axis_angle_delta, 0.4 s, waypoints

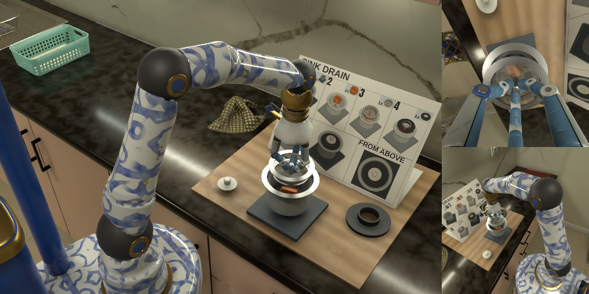R 502 -35 176, 0 0 -100, 84 -55 0, 9, tips 0 -12 147, 11 7 146, -11 7 147. Base. Camera -161 -618 954, 47 61 -64, 78 -63 -3

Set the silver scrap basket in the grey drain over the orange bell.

position: -0.1 -0.1 -2.5; gripper: 0.0; thumb: 0.0 1.0 -0.5; index: -1.0 -0.6 -0.6; middle: 1.1 -1.0 -0.7
base: 0.0 0.0 0.0
